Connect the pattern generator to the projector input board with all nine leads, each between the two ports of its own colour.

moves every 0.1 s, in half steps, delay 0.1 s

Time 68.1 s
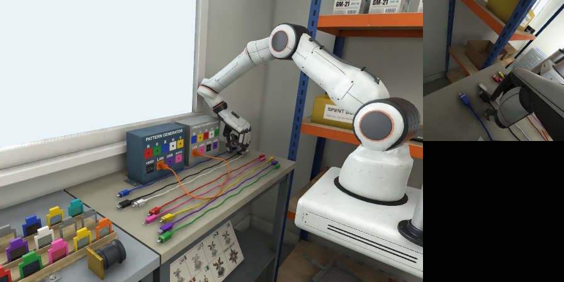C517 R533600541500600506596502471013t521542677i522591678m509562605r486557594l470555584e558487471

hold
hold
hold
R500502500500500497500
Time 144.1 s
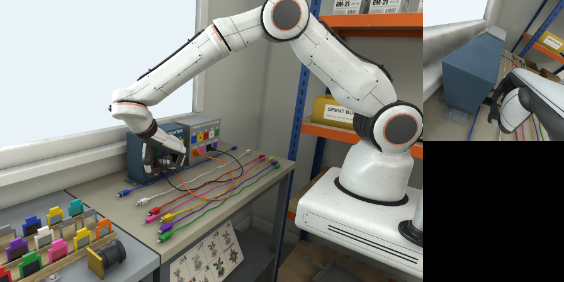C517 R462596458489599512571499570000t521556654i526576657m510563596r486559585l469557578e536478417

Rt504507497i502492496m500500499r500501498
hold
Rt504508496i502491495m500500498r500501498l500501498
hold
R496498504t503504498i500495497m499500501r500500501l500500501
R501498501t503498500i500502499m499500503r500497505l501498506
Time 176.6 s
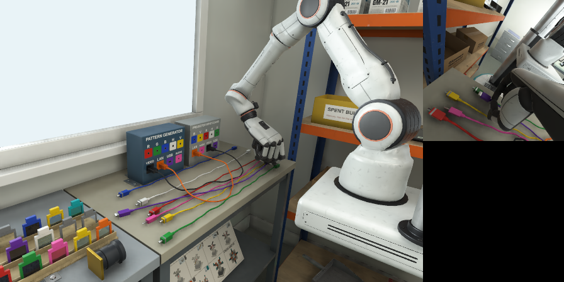C517 R560600504505600506577500437000t524561655i526580656m509561593r486558583l469558575e572464458

R501488499
Rm500502498r499502498l500501499
hold
hold
R493500510
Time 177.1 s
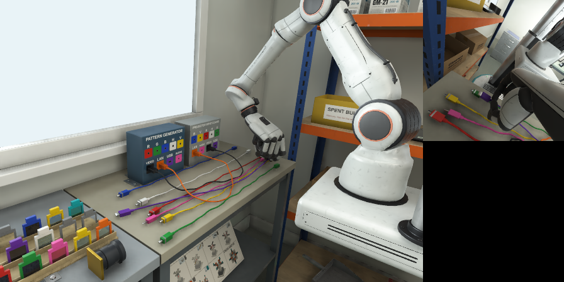C517 R560596504505600505577499437000t524561655i526580656m509564589r485560580l469559573e573462456

R481500521
R468500536500498500500
R459500547500496500500
R453502552500496500500
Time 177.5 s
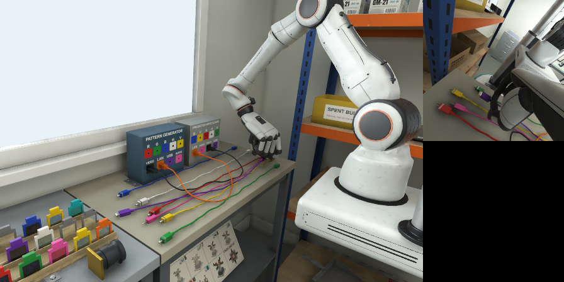C517 R556597509505600505578499437000t524561655i526580656m509564589r485560580l469560572e571466459

R451502556501496501500
R456508549501496501500
R463514540
R476524527
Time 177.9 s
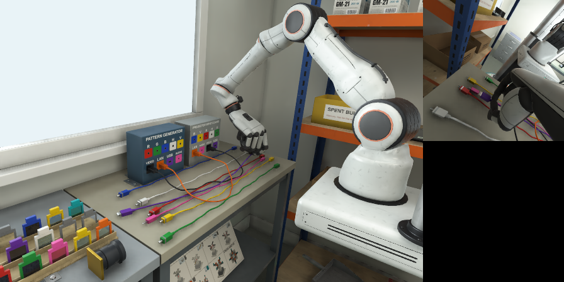C517 R546598520506600505579498439000t524561655i526580656m509564589r485560580l469560572e564475466

R488532517
R496530507
R497520503
R500514500501498501500
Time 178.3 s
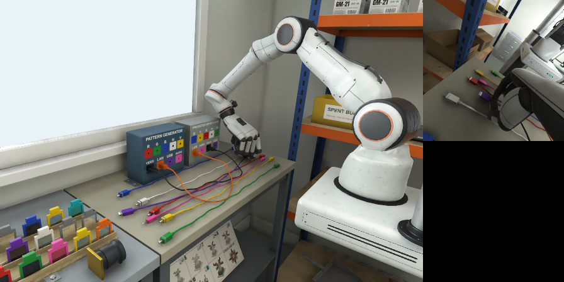C517 R542604525506600505579498439000t524561655i526580656m509564589r485560580l469560572e561482470

R501512499
R501508499
R501506499
R501506499
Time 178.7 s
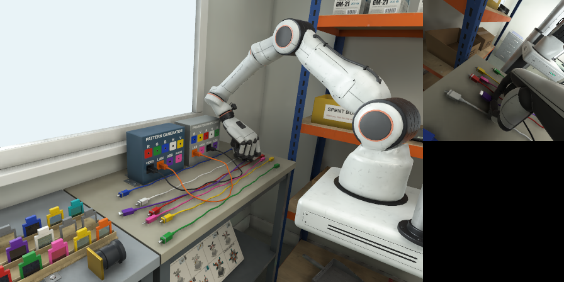C517 R541607525505600505580499440000t524561654i526580656m509564589r485560580l469560572e560483471

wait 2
R501502499t501505497i501495498m500499501r500501500l501499501
R503500497t500498499i500499499m500498507r500498503l500500503
R504500496t500491500i499503500m500498514r500497509l502496507
R506500497t500488501i499505501r500497512l501498506
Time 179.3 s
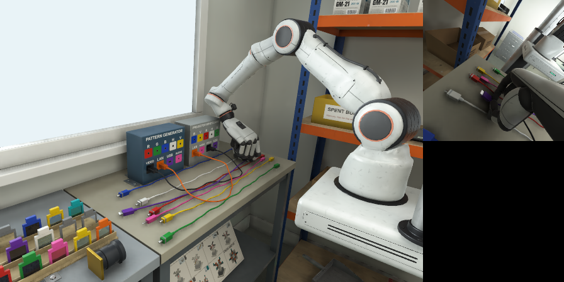C517 R541607525505600505580499440000t524560654i526579655m509563591r486560581l469559573e560483471

Rt500489501i499505502
Rt500492501i499504502m500500503r500500506l500500502
R503500497m500500503l500500502
Rt500497501l500500502
